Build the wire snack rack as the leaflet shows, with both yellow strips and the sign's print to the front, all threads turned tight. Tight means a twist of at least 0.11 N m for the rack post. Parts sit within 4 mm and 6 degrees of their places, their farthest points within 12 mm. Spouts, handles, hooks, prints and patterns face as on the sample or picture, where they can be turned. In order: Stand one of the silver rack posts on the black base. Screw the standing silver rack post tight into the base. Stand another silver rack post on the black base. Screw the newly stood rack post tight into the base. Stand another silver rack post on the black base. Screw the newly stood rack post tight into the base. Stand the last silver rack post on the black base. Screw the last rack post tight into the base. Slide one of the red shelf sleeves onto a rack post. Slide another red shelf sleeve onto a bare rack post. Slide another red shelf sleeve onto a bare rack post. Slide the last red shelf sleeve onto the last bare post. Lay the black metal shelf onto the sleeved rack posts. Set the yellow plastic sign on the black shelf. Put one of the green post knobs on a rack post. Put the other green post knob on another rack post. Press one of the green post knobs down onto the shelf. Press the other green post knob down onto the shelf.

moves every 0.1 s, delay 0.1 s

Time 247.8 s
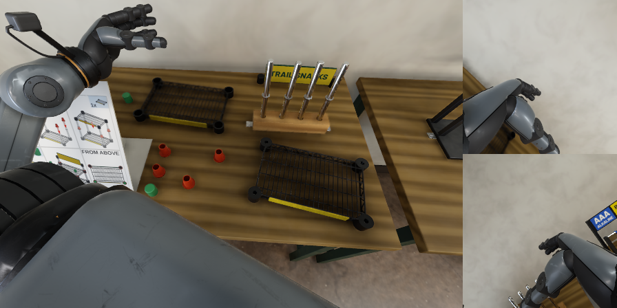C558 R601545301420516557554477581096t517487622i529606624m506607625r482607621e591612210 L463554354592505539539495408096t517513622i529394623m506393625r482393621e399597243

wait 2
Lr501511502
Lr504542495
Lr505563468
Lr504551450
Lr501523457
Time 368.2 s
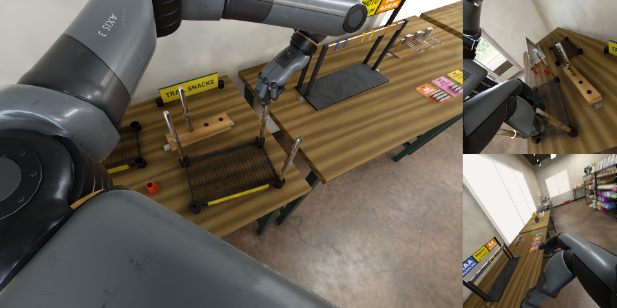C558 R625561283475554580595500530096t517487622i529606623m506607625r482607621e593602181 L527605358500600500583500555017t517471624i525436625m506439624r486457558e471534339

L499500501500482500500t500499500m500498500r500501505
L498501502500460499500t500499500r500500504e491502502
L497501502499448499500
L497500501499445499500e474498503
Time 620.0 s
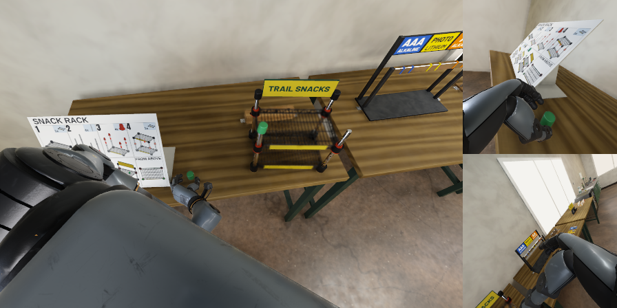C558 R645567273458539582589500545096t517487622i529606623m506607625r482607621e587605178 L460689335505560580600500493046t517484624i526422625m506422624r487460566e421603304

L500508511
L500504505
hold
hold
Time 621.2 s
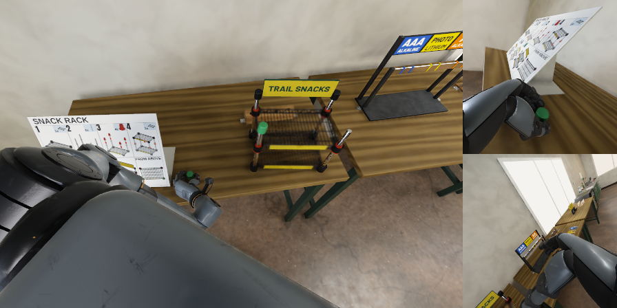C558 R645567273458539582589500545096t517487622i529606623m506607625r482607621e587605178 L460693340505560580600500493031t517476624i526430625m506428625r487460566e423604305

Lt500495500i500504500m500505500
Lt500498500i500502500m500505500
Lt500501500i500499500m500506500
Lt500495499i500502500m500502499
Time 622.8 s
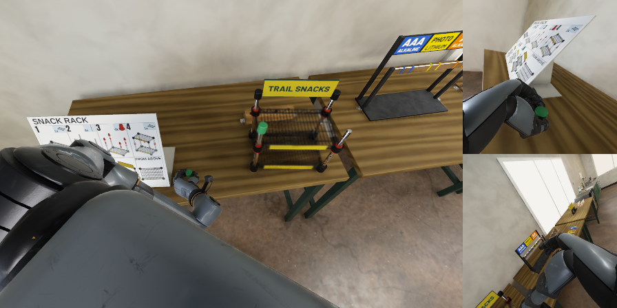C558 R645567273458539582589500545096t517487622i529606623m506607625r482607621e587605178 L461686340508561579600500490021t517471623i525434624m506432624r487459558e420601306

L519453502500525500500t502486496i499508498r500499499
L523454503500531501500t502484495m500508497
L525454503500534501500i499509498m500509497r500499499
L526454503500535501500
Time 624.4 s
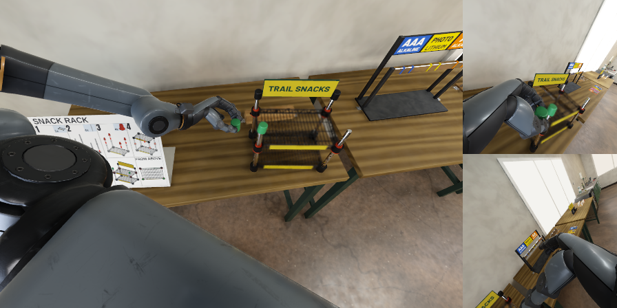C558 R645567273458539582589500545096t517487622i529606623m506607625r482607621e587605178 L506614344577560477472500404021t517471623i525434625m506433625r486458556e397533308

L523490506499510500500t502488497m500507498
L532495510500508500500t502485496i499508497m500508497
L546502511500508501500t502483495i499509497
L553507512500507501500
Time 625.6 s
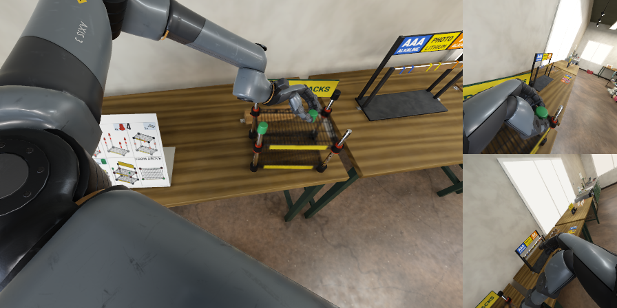C558 R645567273458539582589500545096t517487622i529606623m506607625r482607621e587605178 L564620355565561454442499418021t517471623i525434624m506433624r486458556e448536340

L548507509500504500500
L537505507500504500500
L525503504
L512502503500501500500
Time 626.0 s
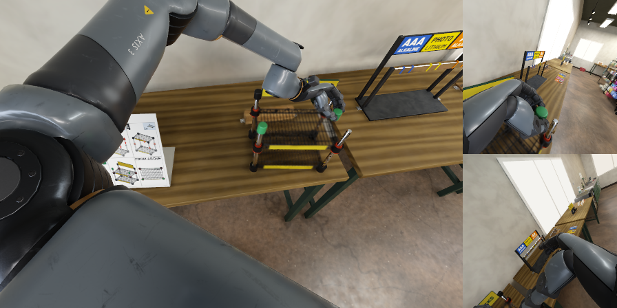C558 R645568273458539582589500545096t517487622i529606623m506607625r482607621e586605178 L582623358561561450437500423021t517471623i525434624m506433624r486458556e473537339

L504501502t501488497i500506499m500506498
Lt501489497
hold
hold
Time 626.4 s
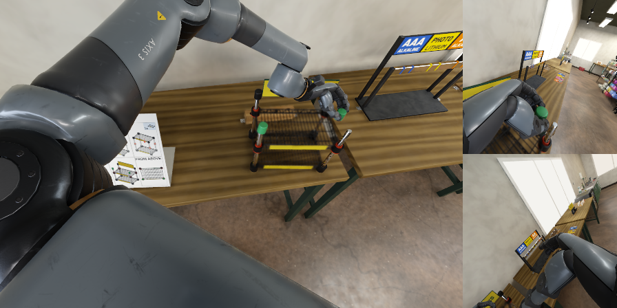C558 R645567273458539582589500545096t517487622i529606623m506607625r482607621e587605178 L585623358561561449436500423022t517471623i525434625m506433625r486458556e478538337

hold
L506501494501499501500
L512502488502499503500
L516503483503500504500
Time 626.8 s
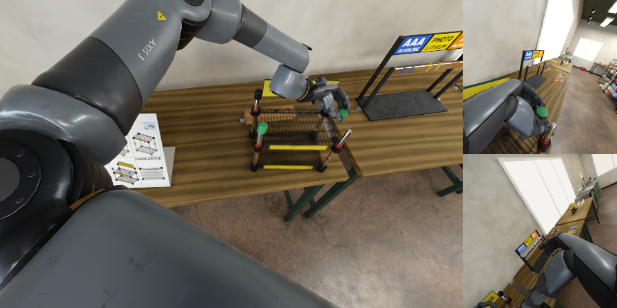C558 R645567273458539582589500545096t517487622i529606623m506607625r482607621e587605178 L586624357561562450437500422022t517471623i525434625m506433625r486458556e478538337

L517504482503500505500
L514506486502500504500
L509508491501500502500
L503510496
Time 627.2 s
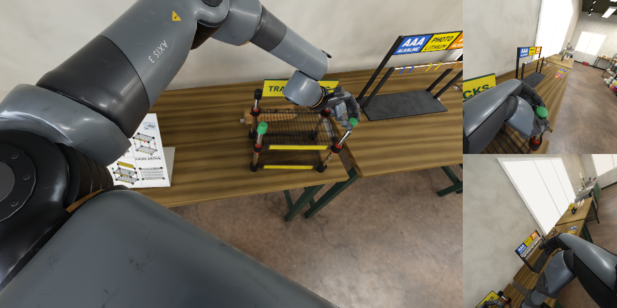C558 R645567273458539582589500545096t517487622i529606623m506607625r482607621e586605178 L592626350557567452437499423022t517471623i525434625m506433625r486458556e485537335

L500509499
L499505501
Lt501488497
Lt501486497i499508498m500507498
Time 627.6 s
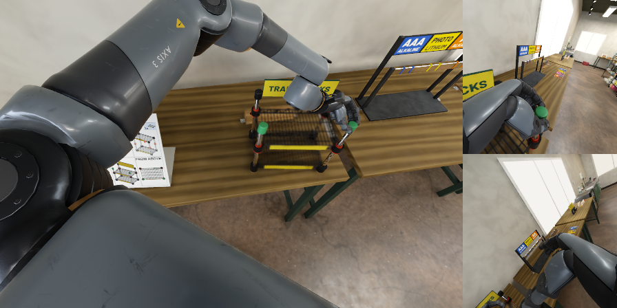C558 R645567273458539582589500545096t517487622i529606623m506607625r482607621e587605178 L593629350557567452437499423021t517471623i525434625m506433625r486458556e487539335

Lt501484496m500508497
Li499509498
Lt501486496i499507498m500507497
Lt501489497i500506498m500506498
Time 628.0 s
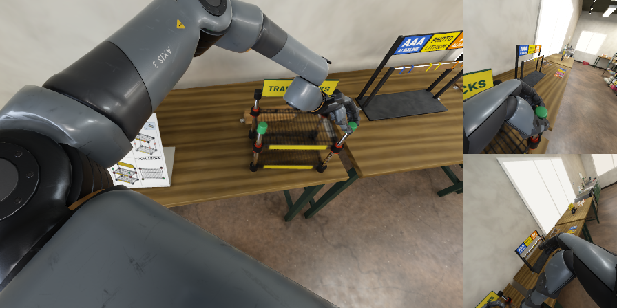C558 R645567273458539582589500545096t517487622i529606623m506607625r482607621e586605178 L593629349557567452437499423021t517471624i525434625m506433625r486458556e486539335

hold
hold
hold
hold
Lt501492498i500505499m500505498
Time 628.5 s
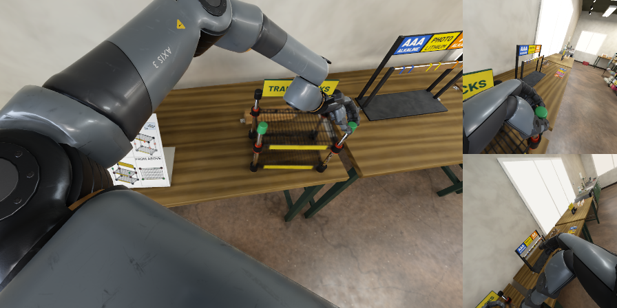C558 R645567273458539582589500545096t517487622i529606623m506607625r482607621e587605178 L593629350557567452437499423021t517471624i525434624m506433625r486458556e486540335

Lt500497500i500502500m500502500
Lt500501500i500499500m500499500
Lt500501500i500499500m500498500
Lt500501500i500498500m500498500
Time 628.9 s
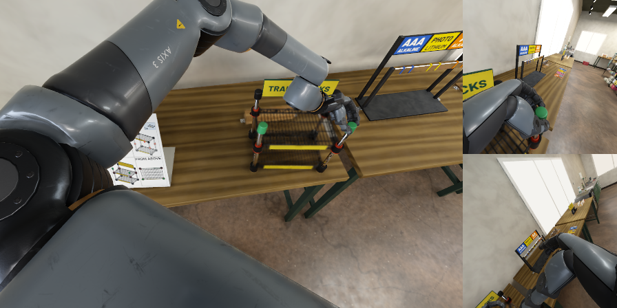C558 R645567273458539582589500545096t517487622i529606623m506607625r482607621e587605178 L592629350557567452437499423024t517473624i525433625m506432625r486458556e486539335

Lt500502500i500497500m500498500
Lt500506500i501494500m500495500r500501502
Lt500509500i501493500m500493500r500501505
Lm500495500r500501505
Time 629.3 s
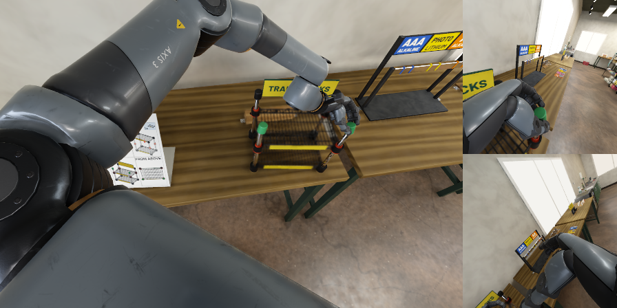C558 R645567273458539582589500545096t517487622i529606623m506607625r482607621e587605178 L592629350557567452437499423033t517477624i526428625m506427625r487458558e486539335

Lr500501506
Lr500501505
Lr500501504
L499500501
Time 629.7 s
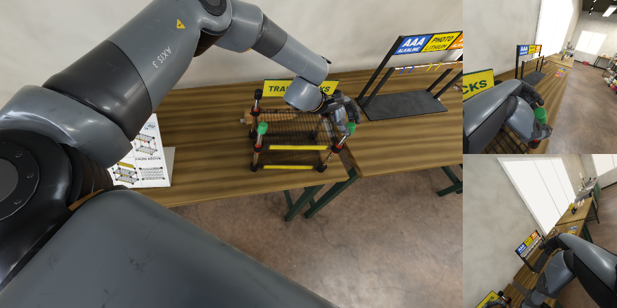C558 R645567273458539582589500545096t517487622i529606623m506607625r482607621e587605178 L592629350557567452437499423042t517482624i526424625m506424625r487460564e486539335

L494496504r500500501
L488491509r500500501
L482484514
L479478516
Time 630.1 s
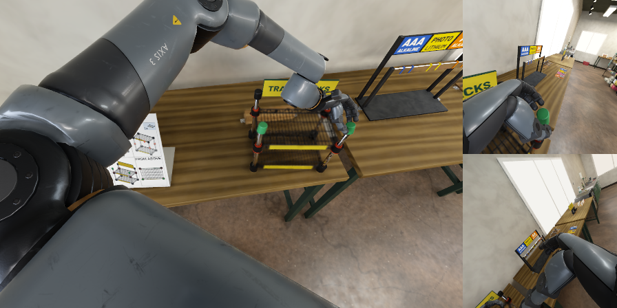C558 R645567273458539582589500545096t517487622i529606623m506607625r482607621e586605178 L589627352557567453437499422042t517482624i526424625m506424625r487460566e483536336

L482473514
L487471508
L493476504
L496484503
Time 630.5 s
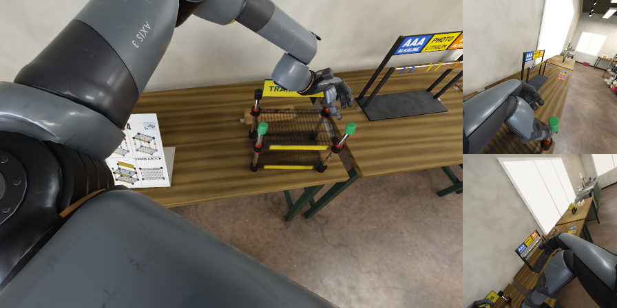C558 R645567273458539582589500545096t517487622i529606623m506607625r482607621e587605178 L582616358557567453437499422042t517482624i526424625m506424625r487460567e479525335

L499492501
L499498501
hold
hold
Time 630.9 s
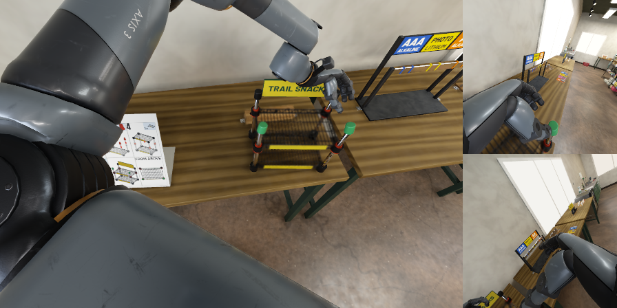C558 R645567273458539582589500545096t517487622i529606623m506607625r482607621e586605178 L581613359557567453437499422042t517482624i526424625m506424625r487460567e478523334

hold
hold
Lt505498500i500496500
Lt528486498i502480499m500488502r500500506
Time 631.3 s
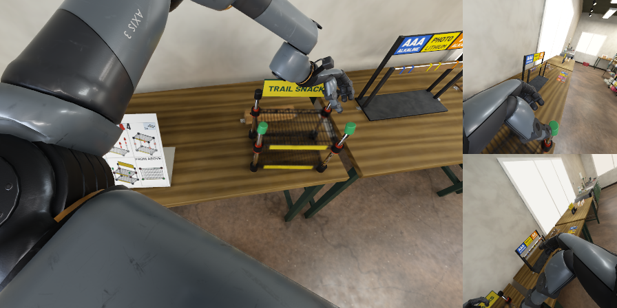C558 R645567273458539582589500545096t517487622i529606623m506607625r482607621e587605178 L581613359557567453437499422042t517482624i526424625m506424625r487460567e478523334

Lt548464486i504460492m500467502r500491532
Lt547444470i506446478m500438487r497450552
Lt520436457i505456475m500441477r492408530
Lt494449463m500466481r492411498
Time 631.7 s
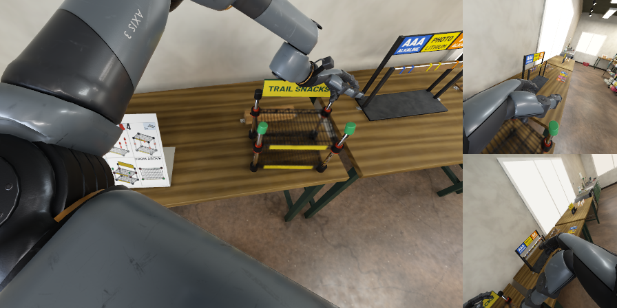C558 R645567273458539582589500545096t517487622i529606623m506607625r482607621e587605178 L581613359557567453437499422048t573439604i531374612m506374622r486433615e478523334

Lt485471480i501490490m500488490
Lt490489494m500493492r498482487
Lt497496498i500498498m500494494r499494494
L502502499503501499500t495497498r500496496
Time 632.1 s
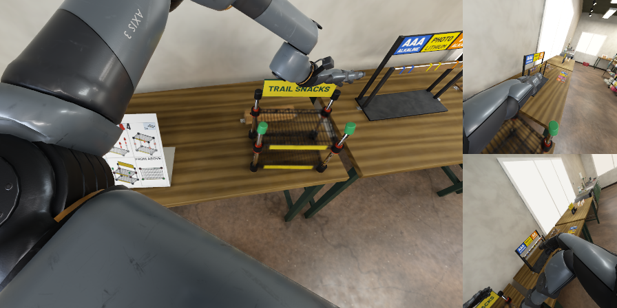C558 R645567273458539582589500545096t517487622i529606623m506607625r482607621e587605178 L581613359557567453437499422030t562399575i533358597m506348603r479359600e478523334

L504507497509502497500r500496497
L507513494516504496500r500498498
L511519491522506495500
L514523491527508495500
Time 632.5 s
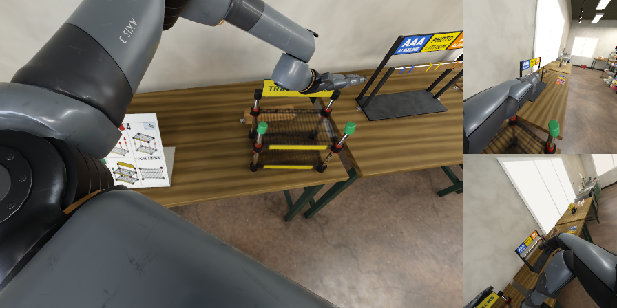C558 R645567273458539582589500545096t517487622i529606623m506607625r482607621e586605178 L584616357558572462433515427028t558397574i533357597m506347601r478356598e474530337

L515525491530509497500
L517525489530510500500r500499500
L520526487530512503500
L521525487528513505500
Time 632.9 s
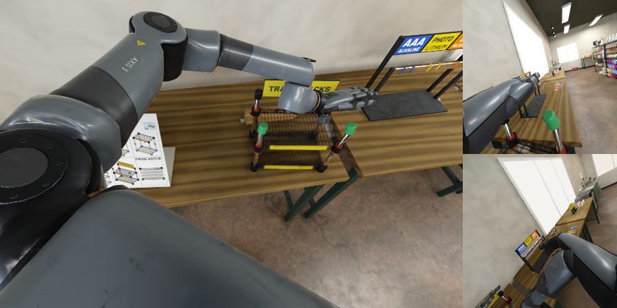C558 R645567273458539582589500545096t517487622i529606623m506607625r482607621e587605178 L592627352557581486425545451028t557397574i533357597m506347601r478355597e468555340

L521524487524514507500r500500499
L517519490519512508500r500499498
L511512493513508506500
L506507496507505504500r500499498
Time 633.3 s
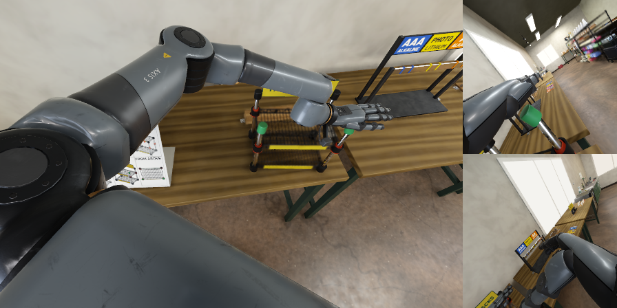C558 R645567273458539582589500545096t517487622i529606623m506607625r482607621e586605178 L599636348548587504414548483028t557397574i533357597m506347602r478357599e479559337

L502503498r500498497
Lr500498497
L500500500500500500500
hold
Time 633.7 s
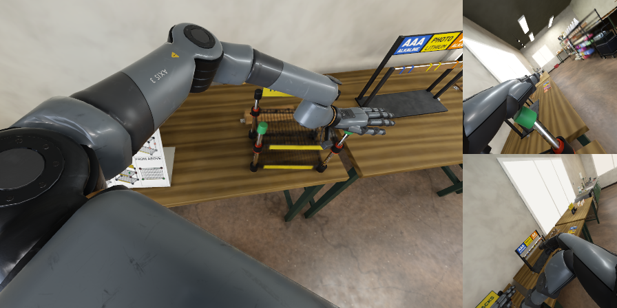C558 R645567273458539582589500545096t517487622i529606623m506607625r482607621e587605178 L600638347547588506413547488028t557397574i533357597m506347602r478358600e483558335

hold
Lr500497497
L499505499
L499513499r500497496
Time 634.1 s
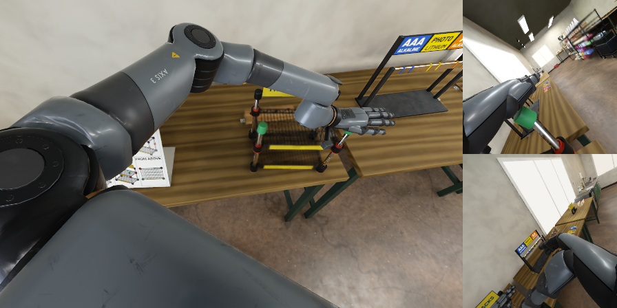C558 R645567273458539582589500545096t517487622i529606623m506607625r482607621e586605178 L600639347546588506412547488028t557397574i533357597m506347602r478356598e483558335

L499519499r500498497
L499520499r500500499
L499520499r500501501
L500518500
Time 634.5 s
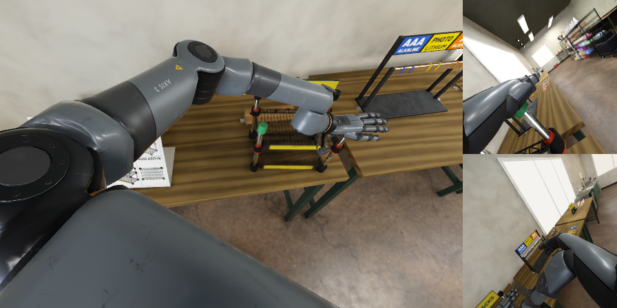C558 R645567273458539582589500545096t517487622i529606623m506607625r482607621e587605178 L600646347547588506413547488028t557397574i533357597m506347602r478355596e484565333

L499518501
L499518502
L498517502500500501500
L497517502
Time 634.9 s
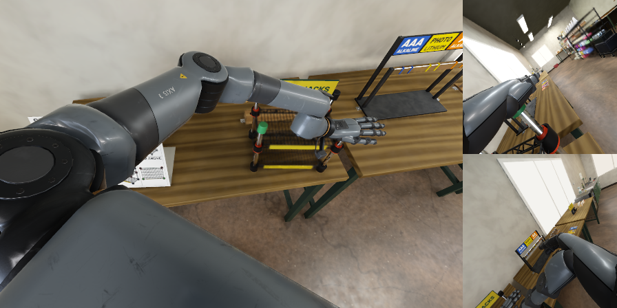C558 R645567274458538582589500545096t517487622i529606623m506607625r482607621e587605179 L601649347546588507412547488028t557397574i533357597m506347602r478356597e486568333

hold
L499517502
hold
L499519502
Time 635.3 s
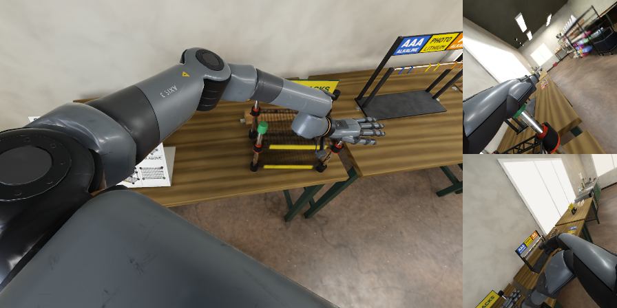C558 R645567274458538582589500545096t517487622i529606623m506607625r482607621e587605179 L601649348545589507412546489028t557397574i533357597m506347602r478356597e487566333

L499522502
L499524502
hold
hold
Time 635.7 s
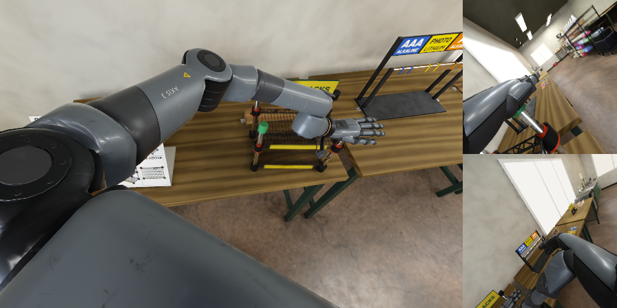C558 R645567274458538582589500545096t517487622i529606623m506607625r482607621e588605180 L601649348545589507412545489028t557397574i533357597m506347602r478356597e488567334

L503504505499500500500
hold
hold
hold
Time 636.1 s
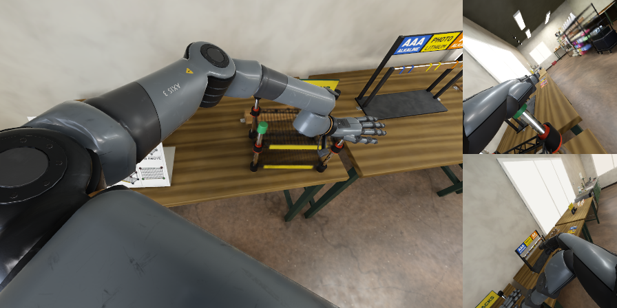C558 R645567273458539582589500545096t517487622i529606623m506607625r482607621e586605178 L601649347544590507411544489028t557397574i533357597m506347602r478356597e487564332

hold
L499505501
hold
hold
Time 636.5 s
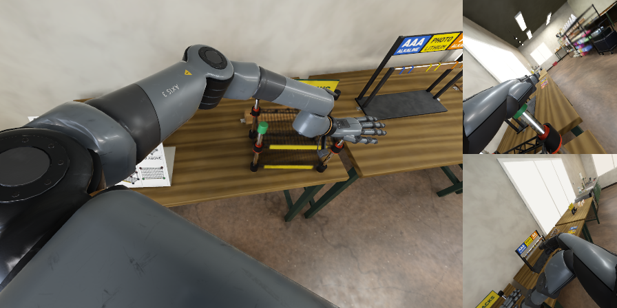C558 R645567274458539582589500545096t517487622i529606623m506607625r482607621e587605178 L601649348544589507411545488028t557397574i533357597m506347602r478356597e487565332

L497492499
L495481498500500499500
L497482498500500498500
L498491499499500497500
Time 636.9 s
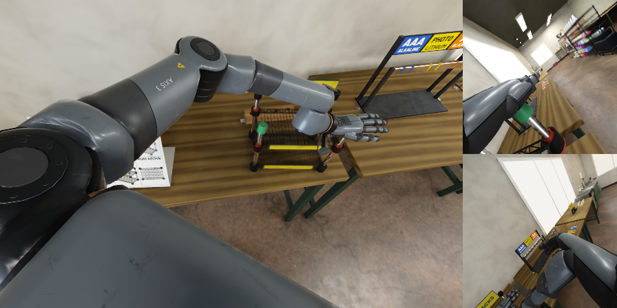C558 R645567273458539582589500545096t517487622i529606623m506607625r482607621e586605178 L600644347545589507412545488028t557397574i533357597m506347602r478356597e484562334

hold
hold
hold
hold
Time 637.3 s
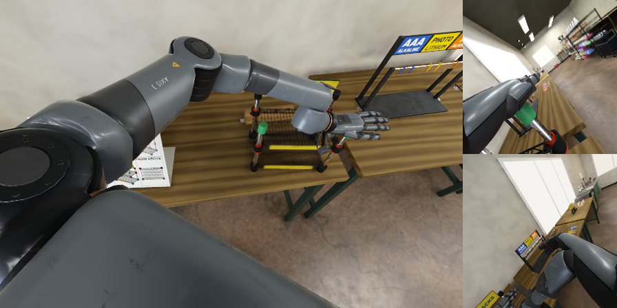C558 R645567273458539582589500545096t517487622i529606623m506607625r482607621e587605178 L600643347547588506413547488028t557397574i533357597m506347602r478356597e482563335

hold
L494490504
L486480510
L476473518500501499500
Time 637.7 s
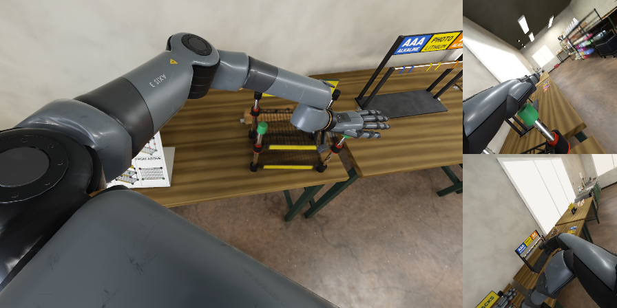C558 R645567273458539582589500545096t517487622i529606623m506607625r482607621e586605178 L598640348547588506413547488028t557397574i533357597m506347602r478356597e481562335

L468473523e478470510
L464471527
L465469529
L465471526
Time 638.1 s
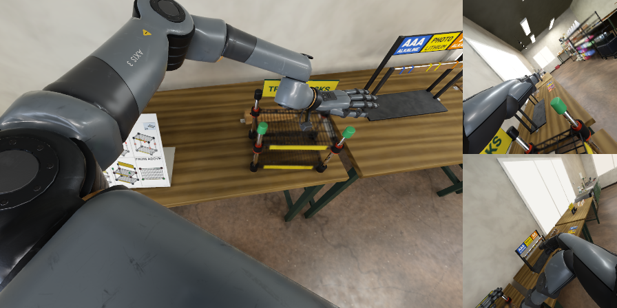C558 R645567273458539582589500545096t517487622i529606623m506607625r482607621e587605178 L583627360548588506413548489028t557397574i533357597m506347602r478356597e469545340

L464471526
L462473525500501501500
L460478521
L457493507
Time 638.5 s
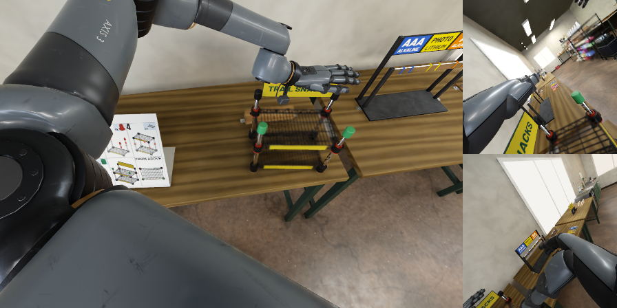C558 R645568273458539582589500545096t517487622i529606623m506607625r482607621e586605178 L567616371547588506413548489028t557397574i533357597m506347602r478356597e458532340

L455511491
L458523480
L463527475
L465530473
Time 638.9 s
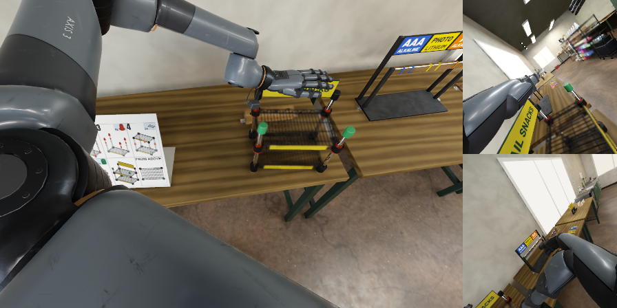C558 R645567273458539582589500545096t517487622i529606623m506607625r482607621e587605178 L551621366547588506413548489028t557397574i533357597m506347602r478356597e445534339

L465530473500501501500
L466529473
L469526476
L477520482
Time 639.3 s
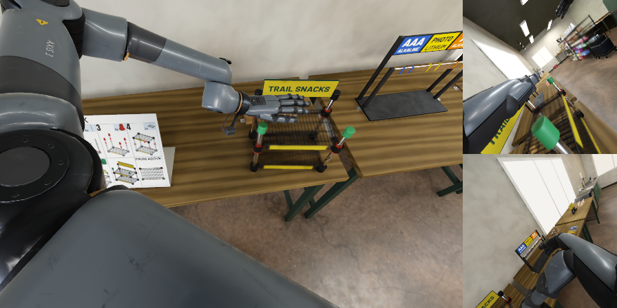C558 R645567273458539582589500545096t517487622i529606623m506607625r482607621e587605178 L534634353547588506413547490028t557397574i533357597m506347602r478356597e426545335

L485513489
L493507494
L498503498
R501501500
